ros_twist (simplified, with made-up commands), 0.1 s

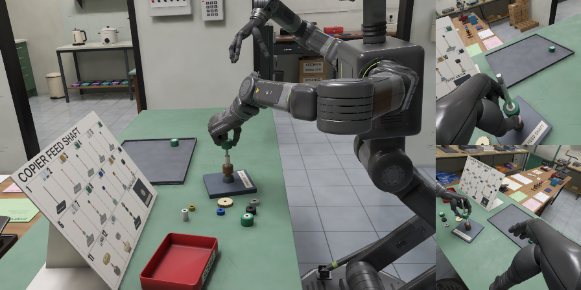R 375 -193 338, -16 39 -91, 92 39 0, 96, tips 15 -12 123, 21 106 124, 4 106 125, -13 107 122, -28 104 102. L 452 132 142, -5 -42 -91, -99 13 0, 15, tips 15 -26 124, 15 -67 125, 6 -44 64, -10 -42 57, -22 -41 51. Base. Camera 364 1199 540, 10 -93 -35, -99 -8 -6

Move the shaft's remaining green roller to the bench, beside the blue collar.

right_twist: {linear: {x: 0.000, y: 0.000, z: 0.000}, angular: {x: 0.00, y: 0.00, z: 0.00}}
right_gripper: {position: 0.096}
right_thumb: {thumb_x: 0.000, thumb_y: 0.000, thumb_z: 0.000}
right_index: {index_x: 0.000, index_y: 0.000, index_z: 0.000}
right_middle: {middle_x: 0.000, middle_y: 0.000, middle_z: 0.000}
right_ring: {ring_x: 0.000, ring_y: 0.000, ring_z: 0.000}
right_little: {little_x: 0.000, little_y: 0.000, little_z: 0.000}
left_twist: {linear: {x: 0.003, y: 0.001, z: 0.192}, angular: {x: 0.00, y: 0.00, z: 0.00}}
left_gripper: {position: 0.000}
left_thumb: {thumb_x: 0.000, thumb_y: 0.000, thumb_z: 0.000}
left_index: {index_x: 0.000, index_y: 0.000, index_z: 0.000}
left_middle: {middle_x: 0.000, middle_y: 0.000, middle_z: 0.000}
left_ring: {ring_x: 0.000, ring_y: 0.000, ring_z: 0.000}
left_little: {little_x: 0.000, little_y: 0.000, little_z: 0.000}
cmd_vel: {linear: {x: 0.000, y: 0.000}, angular: {z: 0.00}}
